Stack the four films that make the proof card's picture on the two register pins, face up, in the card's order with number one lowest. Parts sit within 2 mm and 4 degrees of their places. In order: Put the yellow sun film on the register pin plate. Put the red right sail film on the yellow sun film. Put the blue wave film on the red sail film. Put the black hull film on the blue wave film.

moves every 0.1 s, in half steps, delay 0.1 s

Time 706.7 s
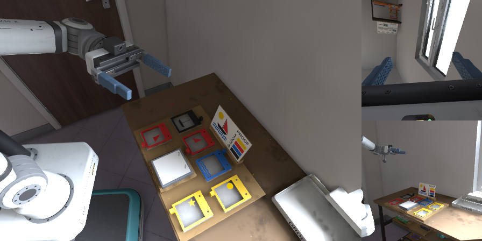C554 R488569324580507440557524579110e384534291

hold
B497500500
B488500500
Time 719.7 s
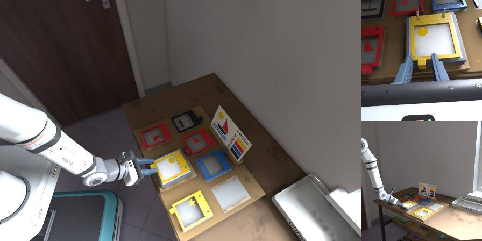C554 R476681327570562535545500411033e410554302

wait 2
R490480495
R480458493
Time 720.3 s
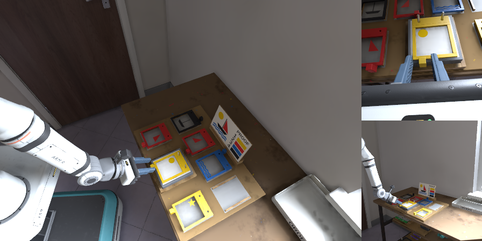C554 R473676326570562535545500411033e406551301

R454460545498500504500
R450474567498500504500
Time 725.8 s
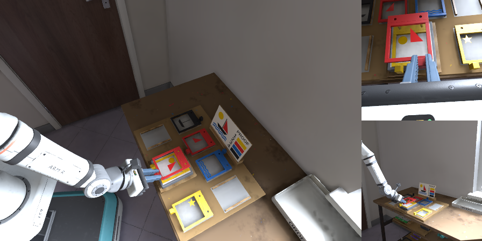C554 R482673315566567534545500411013e403549294

R500512500
R500512500
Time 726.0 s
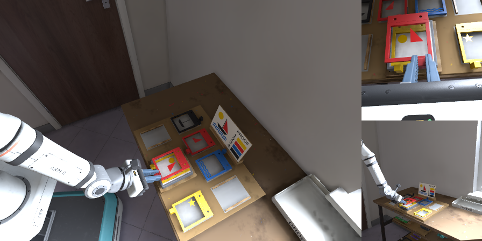C554 R482674315566567534545500411013e404549294

R500510500
R500510500
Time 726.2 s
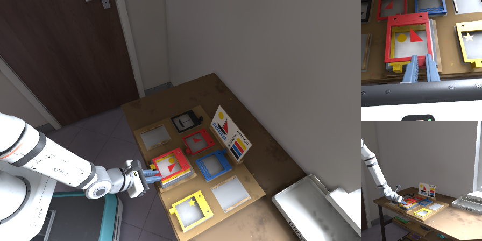C554 R482676315566567534545500411013e405550294

R500512500
R500512500
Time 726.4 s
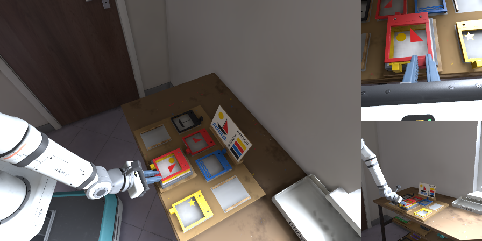C554 R482677315566567534545500411013e406551294

R500510500
R500510500
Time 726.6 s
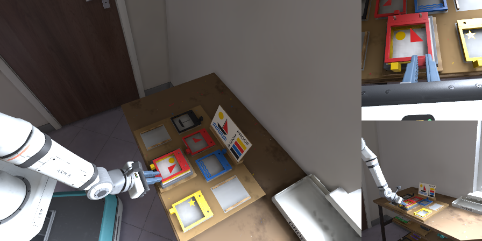C554 R482678315566567534545500411013e407552294

R500512500
R500510500
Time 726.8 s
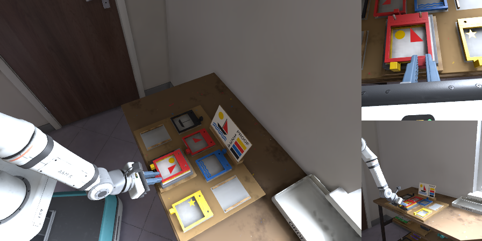C554 R482679315566567534545500411013e408552294

hold
hold
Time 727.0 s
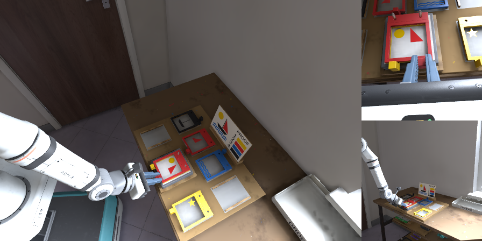C554 R482680315566567534545500411013e409553294

hold
R500500500500500500520
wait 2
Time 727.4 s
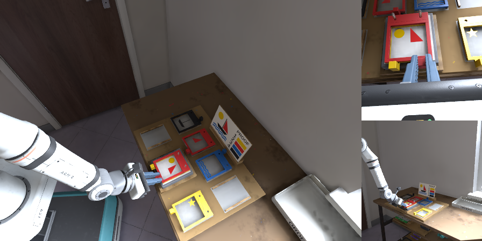C554 R482680315566567534545500411013e409553294

hold
hold
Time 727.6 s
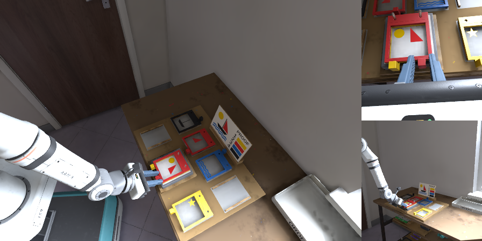C554 R482680315566567534545500411029e410553294

hold
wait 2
R504484502
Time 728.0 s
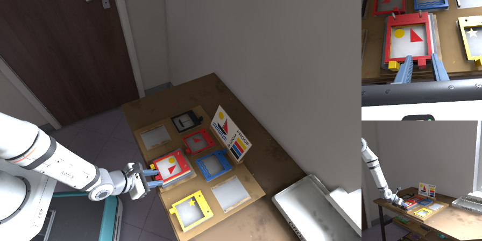C554 R482680315566567534545500411033e410553294

R514470507
R535470518
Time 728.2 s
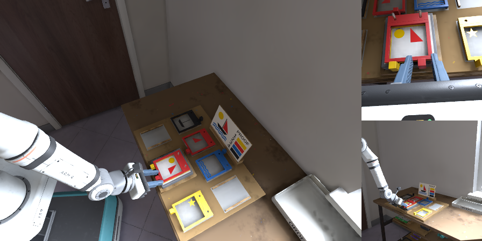C554 R483679315566567534545500411033e409553294

R556482527498500502500
R574490534498500504500
